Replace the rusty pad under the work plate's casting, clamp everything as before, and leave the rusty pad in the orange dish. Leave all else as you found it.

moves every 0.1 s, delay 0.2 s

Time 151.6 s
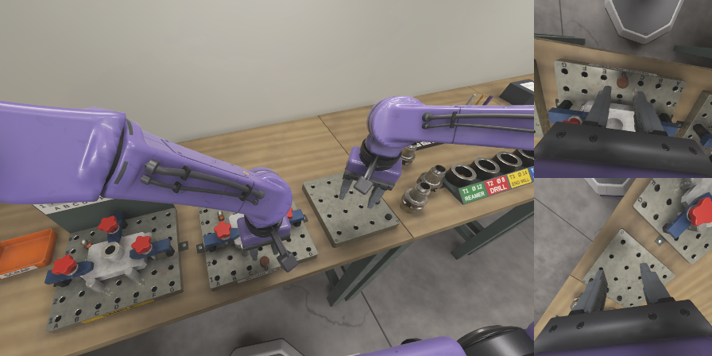C549 R551612332500600500407500538054e609529277 L497631307500600500405499470037e448518273

L500522499e504513511
Le500507507
hold
hold
hold
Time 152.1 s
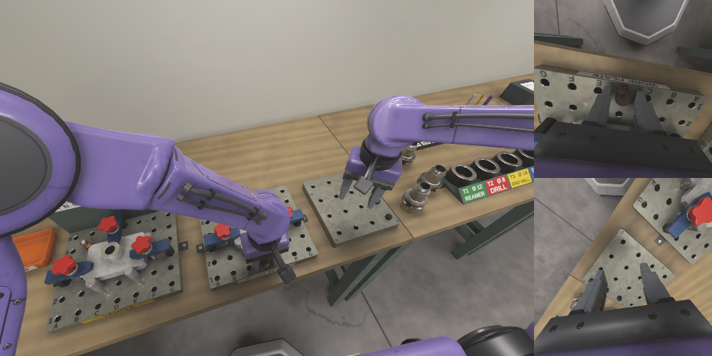C549 R551612332500600500407500538054e609529277 L497644307500600500405500470037e452524278

hold
L500500500500499500462
hold
L500500500
hold
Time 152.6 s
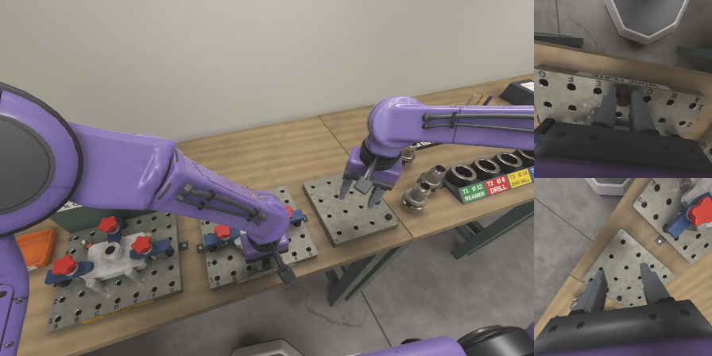C549 R551612332500600500407500538054e609529277 L497645307500600500405500470023e452525278

L500494500
L500484500
L500470500
L500456500
L499444500e474476479
L496435500e469475476
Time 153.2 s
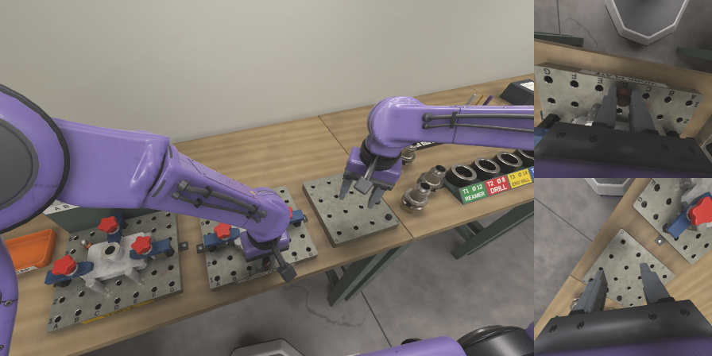C549 R551612332500600500407500538054e609529277 L497641307500600500405500469022e451523277

L484436500e463476473
L465445500501500500500e455478471
L444461500e447482471
L428477500501499501500e443488471
L418490500501498501500e441493471
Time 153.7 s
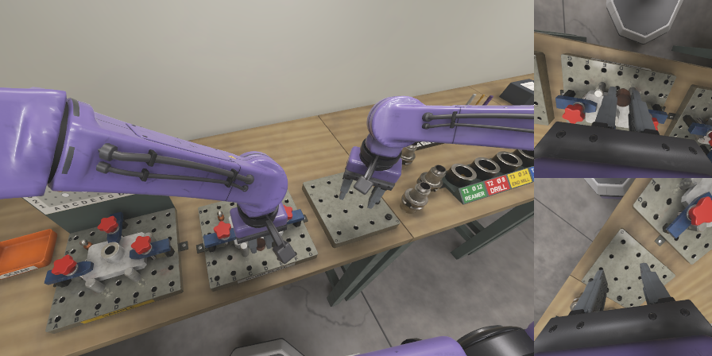C549 R551612332500600500407500538054e609529277 L493618307500600501405500469022e438513267

L414497500501498502500e442498470
L413499500e443502468
L413500500502499502500e444506466
L412500500e446510464
L412501499502499501500e448513462
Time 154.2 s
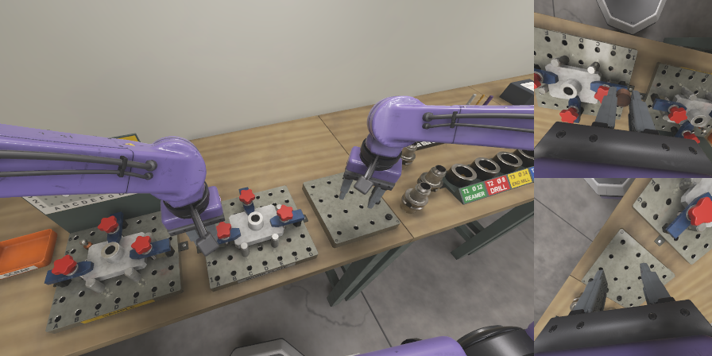C549 R551612332500600500407500538054e609529277 L464612308500600503405501467022e416510256

L412501499501498501500e452517461
L412502499501498502500e455520461
L417502498502498502500e452529462
L425501497502499502500e437554462
L433501496503499502500e427583462
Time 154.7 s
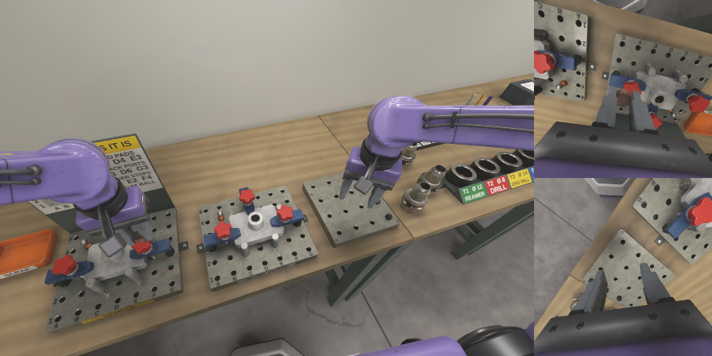C549 R551612332500600500407500538054e609529277 L430612308499600505406501466022e395515241

L439503496504499503500e428611463
L443504496507499504500e442629464
L446503496509498505500
L447502496511498506500e483624471
L439502495513498507500e502617471
